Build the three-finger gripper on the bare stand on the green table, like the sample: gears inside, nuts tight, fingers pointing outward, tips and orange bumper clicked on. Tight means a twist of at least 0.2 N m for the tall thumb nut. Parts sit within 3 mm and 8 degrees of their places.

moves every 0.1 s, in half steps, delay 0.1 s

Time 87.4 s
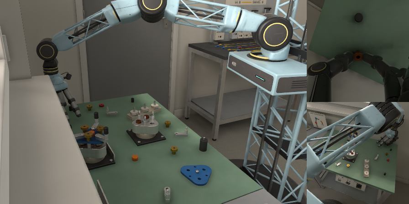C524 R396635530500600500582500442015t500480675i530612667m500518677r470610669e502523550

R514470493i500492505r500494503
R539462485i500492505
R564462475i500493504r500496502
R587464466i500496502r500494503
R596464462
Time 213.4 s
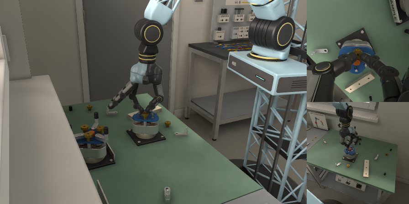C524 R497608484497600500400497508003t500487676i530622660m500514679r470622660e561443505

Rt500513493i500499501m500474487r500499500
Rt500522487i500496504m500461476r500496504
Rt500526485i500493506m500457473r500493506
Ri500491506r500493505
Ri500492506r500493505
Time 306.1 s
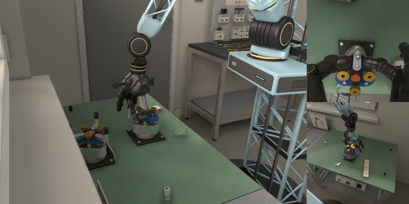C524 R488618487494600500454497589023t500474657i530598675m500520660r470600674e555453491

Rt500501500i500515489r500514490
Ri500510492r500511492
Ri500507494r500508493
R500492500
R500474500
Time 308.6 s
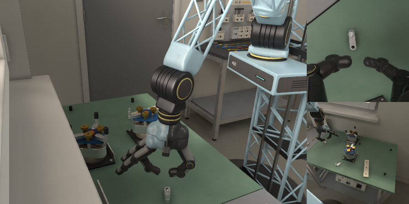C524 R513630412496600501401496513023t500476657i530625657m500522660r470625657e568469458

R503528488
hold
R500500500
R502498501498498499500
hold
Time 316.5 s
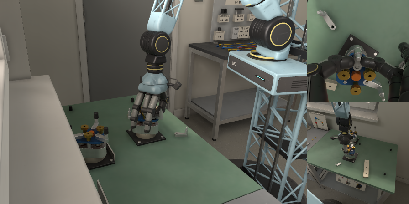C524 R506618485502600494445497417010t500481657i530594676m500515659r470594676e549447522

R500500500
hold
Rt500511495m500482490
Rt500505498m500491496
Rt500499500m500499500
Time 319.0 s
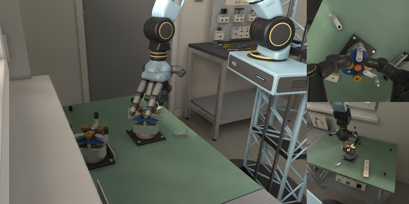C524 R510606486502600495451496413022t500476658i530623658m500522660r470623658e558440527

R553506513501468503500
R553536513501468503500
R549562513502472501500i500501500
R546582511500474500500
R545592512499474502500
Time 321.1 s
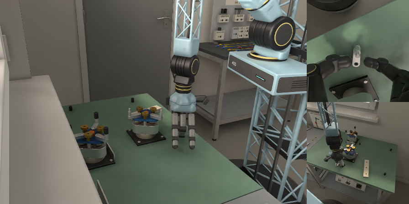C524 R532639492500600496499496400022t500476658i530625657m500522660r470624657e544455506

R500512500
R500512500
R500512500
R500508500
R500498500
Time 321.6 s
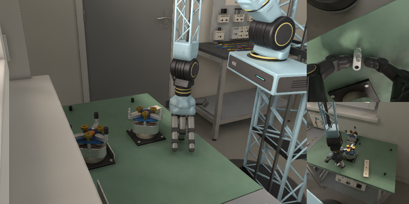C524 R532642492500600496499496400022t500477657i530625657m500522660r470624657e543458504

Rt500499501
R500500500t500499501
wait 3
Rt500502500m500498500
Rt500505500m500495500
hold
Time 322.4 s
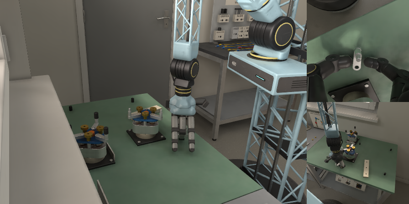C524 R532641492500600496499496400022t500477658i530625657m500522660r470624657e543457504

Rm500495500
Rt500500501m500495500
Rt500501499i500498501m500496498r500499501
Rt500506496i500495504m500489493r500495505
Rt500511493i500493506m500482488r500493506
Ri500492506r500492506
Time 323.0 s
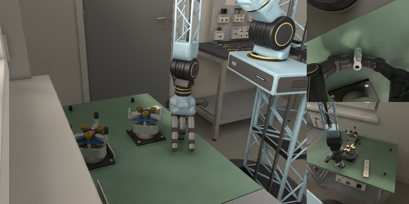C524 R532641492500600496499496400012t500480657i530622659m500516659r470623658e543457504

Rt500512494i500492506m500482490r500492506
Ri500492506r500492506
Ri500492505r500492505
Ri500492505r500492505
R500496500i500492505m500481490r500492505
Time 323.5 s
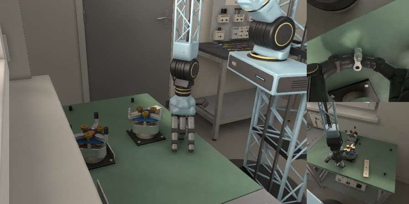C524 R532641492499600496499496400011t500482657i530612667m500515659r470612667e543457504

R499484502501498498500i500492505r500492505
R498468503501494498500i500492505r500492505
R485446505500482500500i500492505r500492505
R474430507500468500500i500492504r500493503e530452582
R461424513501452498500e529454591
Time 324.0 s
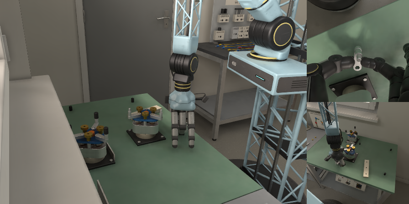C524 R531635492500600496505496400010t500482657i530602673m500515659r470602673e545452512

R452428514501442498500e527462587
R449430517501440498500i500497501r500497501e528468575
R450432515500440500500e529474566
R451436513500438500500
R447446516501434498500
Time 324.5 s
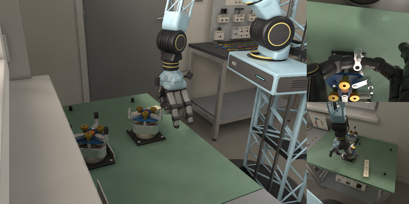C524 R520616496502600497552497415010t500482657i530595676m500515659r470595676e554442532

R443460518501430498500
R440478518500428500500
R443490518500430500500
R450498515502438501500
R459506512502448501500
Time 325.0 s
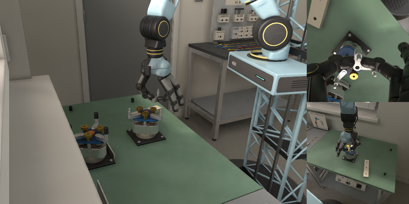C524 R505607500503600500592497461010t500482657i530594676m500515659r470594676e551444547

R471514508499464502500
R482518505499480502500
R492510502
R498504499502498501500
hold
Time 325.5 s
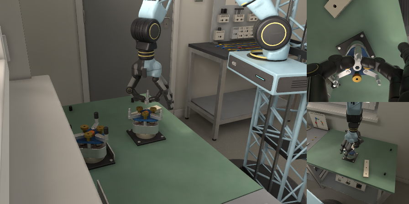C524 R498610502503600501599497490010t500482657i530594676m500515659r470594676e546449552

hold
R502500501
R503504502500498500500
R502508504500496500500
R501510503
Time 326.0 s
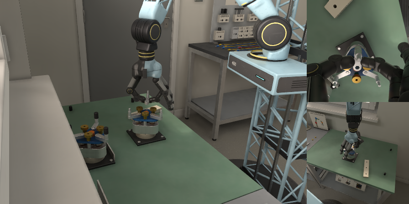C524 R499610502503600501600498491010t500482657i530594676m500515659r470594676e545449551

R500512500
R500512500502500501500
R500512500
R500510500
R500512500503500499500
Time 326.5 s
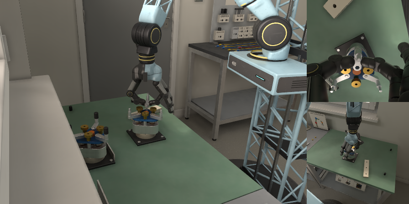C524 R499613503502600502600498492010t500482657i530594676m500515659r470594676e544450550

R500512500
R501512498
R502510501
R500510500502500501500
R500512500503500499500
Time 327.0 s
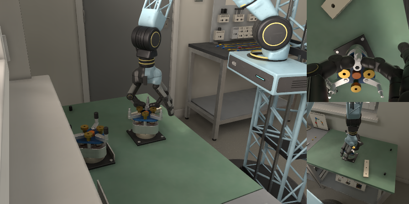C524 R499616503503600503600498492010t500482657i530594676m500515659r470594676e541452549

R500512500
R499510502
R500504500
hold
hold
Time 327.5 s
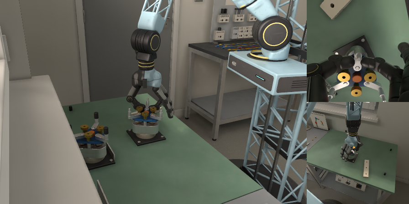C524 R499619503503600505600498492010t500482657i530594676m500515659r470594676e540453547

Rt500510495m500483491
Rt500505498m500492496
Rt500499500m500499500
Rm500501500
Rt500499500
Rt500499500
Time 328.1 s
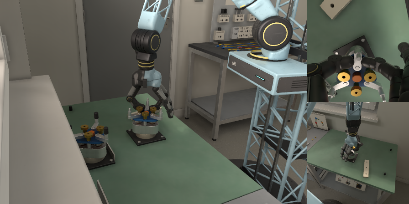C524 R499618503503600505600498492014t500480657i530594676m500517660r470594676e540453547

Rt500498500m500501500
Rt500496500m500503500
Rm500504500
Rt500496500m500503500
Rm500501500
Rt500499500
Rt500501500i500506497r500506497
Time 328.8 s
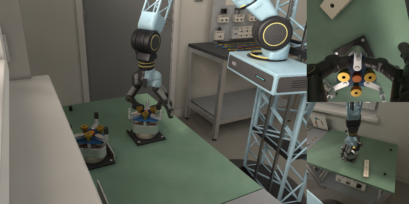C524 R499619503503600505600498492022t500475657i530594676m500521660r470594676e540453547

Ri500515492r500515492
Rt500501501i500520489r500517491
Ri500519488m500501500r500515491
R500488500i500512492r500512492
R500472500i500506495r500509494
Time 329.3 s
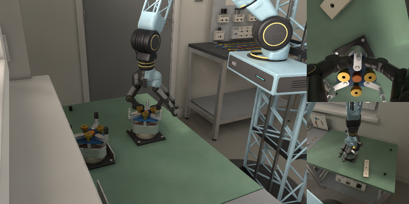C524 R499618503503600505600498492022t500476657i530615665m500521660r470613666e540453547

R492450505500502500500i500504496r500507495
R482436510500504500500i500505496r500505496
R461442520500508500500i500505496r500503497
R437462531500514500500r500504496
R415488543498518499500i500501499r500504496
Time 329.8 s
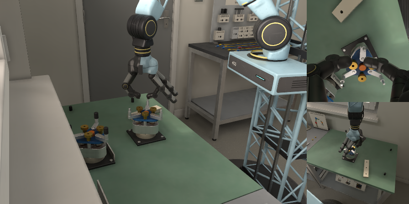C524 R493605505502600505599498488022t500476658i530623658m500522660r470621660e546448551

R405508548497522501500i500501499
R401520550499522502500
R401522550499522502500
R402526548499522502500
R402530548499522502500
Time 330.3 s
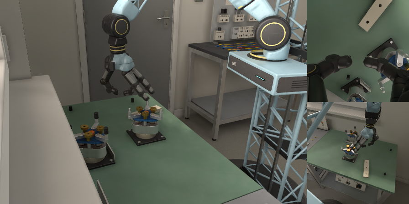C524 R468608517504600502595497469022t500476658i530624657m500522660r470621661e537457559

R403534547499522502500
R405534548501522503500
R405534548499520504500
R404536545499520504500
R405538548499522504500
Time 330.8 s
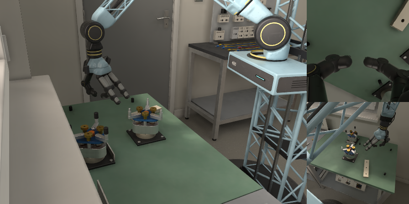C524 R443617530504600500587497451022t500476658i530624657m500522660r470621661e525473564

R405536548501522503500
R404534545501520503500
R404536545499520504500
R411538542499520504500
R422536540499518504500
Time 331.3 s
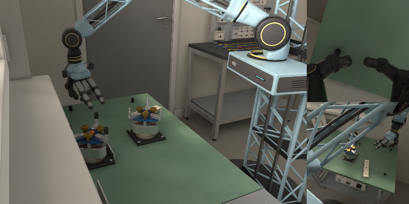C524 R418626542503600499576497435022t500476658i530624657m500522660r470621661e513494565

R442534527501512503500
R466532516501506503500
R485522505501504503500
hold
hold
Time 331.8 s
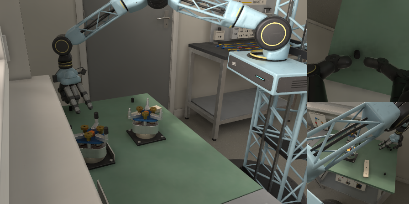C524 R408634547502600499570498429022t500476658i530624657m500522660r470621661e507510565

hold
hold
R500506500
R498514499
R498524499
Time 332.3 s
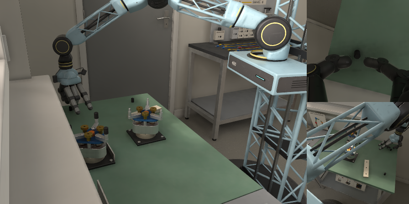C524 R408634547501600499570498429022t500476658i530624657m500522660r470621661e507510564

R501528498
R500520500
R500510500
hold
hold
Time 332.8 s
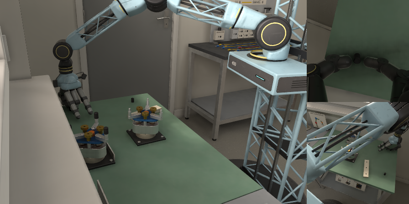C524 R408639547501600499570498429022t500476658i530624657m500522660r470621661e506513564

hold
Rt500503500m500497500r500504496
R502500501t500505500m500496500
Rm500496500
Rt500504500m500496500
Rt500503500m500496500
Rt500499500m500495500
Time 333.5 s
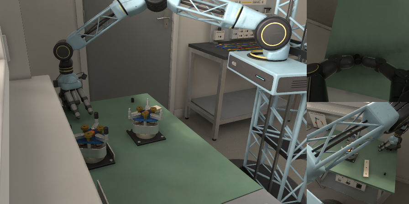C524 R408639547501600499570498429013t500481658i530624657m500517660r470620661e506513564

Rt500504497i500497502m500491496r500503497
Rt500511493i500493506m500483489r500499500
Rt500516489i500492506m500477483r500496503
Rt500515491i500492506m500478486r500494504
Rt500516491i500492506m500477486r500496503
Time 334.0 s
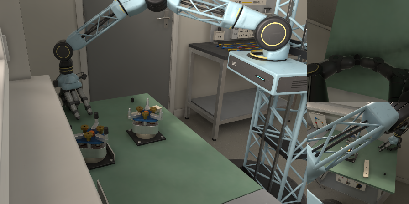C524 R408639547501600499570498429008t500482656i530617663m500513658r470614666e506513564

Ri500492505r500498502
R500496500i500492505
R503484499i500492505r500500499
R508470495i500492504r500499500
R524456485i500492504r500496502
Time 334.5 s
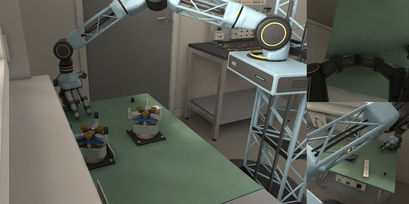C524 R408638547501600499570498429007t500483657i530606670m500514658r470608670e506512564

R545452472500498500500i500493504r500493504
R565450459r500492504
R577452452i500496503r500494503
R581454448i500496502r500495502
R584456447r500495502
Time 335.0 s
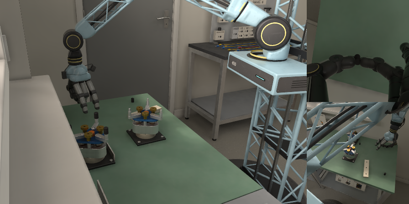C524 R422626538500600499571499430007t500483657i530597675m500514658r470600674e513493564

R584454447
R583454446
R583454446
R584456447
R584456447498498496500
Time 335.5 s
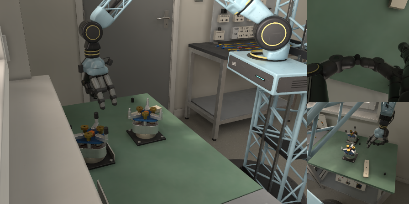C524 R444614524500600499571499430007t500483657i530594676m500514658r470595676e525472559

R583454446
R581454448
R583456446
R585466446
R586476444
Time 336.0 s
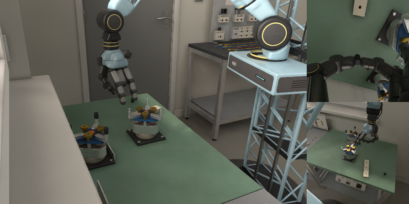C524 R466603510501600498572498430007t500483657i530594676m500514658r470595676e538456553

R589486443
R590492442
R591496445
R592496443
R592496443
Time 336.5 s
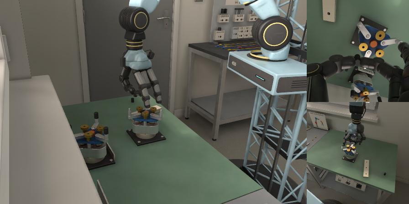C524 R489600496501600498571498430007t500483657i530594676m500514658r470595676e549445544

R586498444
R578502450499498497500
R567506460
R545512472
R525518483
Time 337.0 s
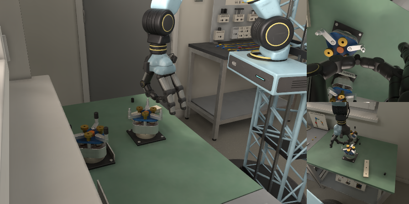C524 R510600483502600498572497431007t500483657i530594676m500514658r470595676e557440536

R510514495
R503506499
hold
hold
hold
